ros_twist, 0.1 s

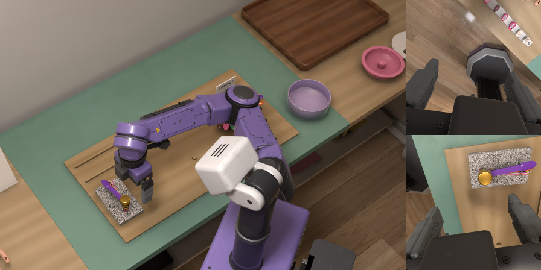R 411 -218 160, 0 1 -100, 89 -46 0, 94. L 520 266 326, 0 0 -100, 0 -100 0, 94. Base. Camera -48 624 1655, 19 -57 -80, -93 -37 4

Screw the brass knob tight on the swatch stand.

right_twist: {linear: {x: -0.022, y: -0.002, z: 0.037}, angular: {x: 0.00, y: 0.00, z: 0.00}}
right_gripper: {position: 0.093}
left_twist: {linear: {x: 0.000, y: 0.000, z: 0.000}, angular: {x: 0.00, y: 0.00, z: 0.00}}
left_gripper: {position: 0.094}
cmd_vel: {linear: {x: 0.000, y: 0.000}, angular: {z: 0.00}}
